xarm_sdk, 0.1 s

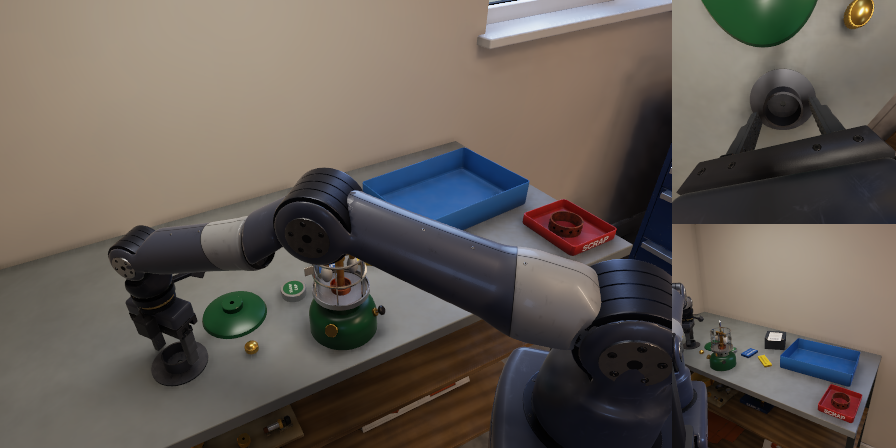R 729 -11 39, -1 0 -100, -99 16 1, 70. Base. Camera 232 449 710, 28 -77 -57, -95 -31 -6
arm.set_servo_cartesian([729.1, -10.7, 39.1, 179.4, -0.1, -99.1])
arm.set_gripper_position(544)
base.move(0.0, 0.0, 0.0)

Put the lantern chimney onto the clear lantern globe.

arm.set_servo_cartesian([729.4, -11.6, 26.1, 179.5, -0.1, -99.1])
base.move(0.1, 0.2, 0.0)
